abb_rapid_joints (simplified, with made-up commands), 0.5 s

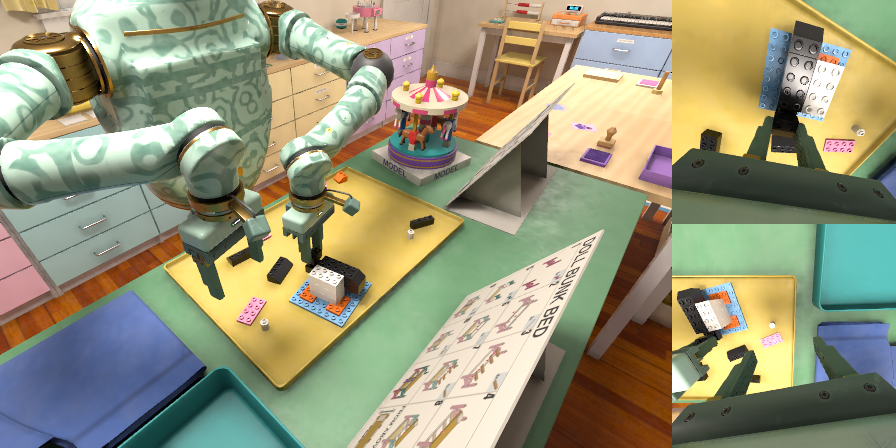R joints 92 44 -85 101 123 -112 -99, 498 -210 197, 0 1 -100, 22 -98 -1, 79. L joints 90 6 -103 85 109 -90 119, 458 -23 87, 0 -1 -100, 22 -98 1, 31. Torso joints 304. Base. Camera 883 -386 598, -55 56 -62, 72 69 -1
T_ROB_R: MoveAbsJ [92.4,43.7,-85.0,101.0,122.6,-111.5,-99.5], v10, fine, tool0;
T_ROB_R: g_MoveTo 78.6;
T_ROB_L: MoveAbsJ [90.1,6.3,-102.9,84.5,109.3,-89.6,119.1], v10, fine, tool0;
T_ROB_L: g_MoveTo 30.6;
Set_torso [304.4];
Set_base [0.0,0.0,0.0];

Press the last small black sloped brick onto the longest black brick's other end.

T_ROB_L: MoveAbsJ [89.2,5.7,-102.4,81.2,110.1,-89.9,115.8], v30, fine, tool0;
T_ROB_L: g_MoveTo 0.0;
Set_base [0.1,0.1,0.0];
